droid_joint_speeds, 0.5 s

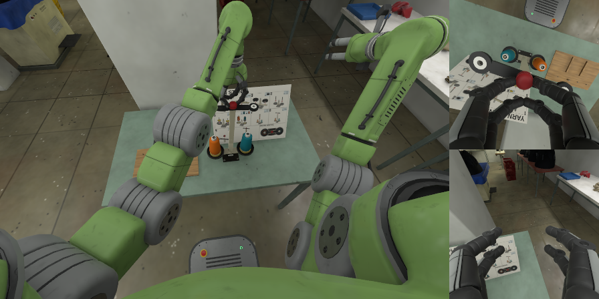R joints 34 0 90 48 49 -99 105, 623 -470 529, 83 -18 -53, -21 -98 1, 71, tips 19 -43 146, 18 44 146, -18 44 147, -18 -44 147. L joints -30 54 43 17 62 -151 16, 599 -96 386, 0 1 -100, -25 97 0, 23, tips 19 19 146, 18 -20 146, -18 -6 142, -18 5 141. Torso joints 765. Base. Camera 104 -11 837, 53 -6 -85, -12 -99 0

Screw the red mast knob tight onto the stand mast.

[0.00, 0.00, 0.01, -0.01, 0.00, 0.00, 0.00, 0.44, 0.000, 0.000, 0.000, 0.000, 0.000, 0.000, 0.000, 0.000, 0.000, 0.000, 0.000, 0.000, -0.06, 0.03, -0.06, 0.03, 0.01, 0.00, -2.15, 0.94, 0.000, 0.000, 0.000, 0.000, 0.000, 0.000, 0.000, 0.000, 0.000, 0.000, 0.000, 0.000, -0.001, 0.000, 0.000, 0.000]
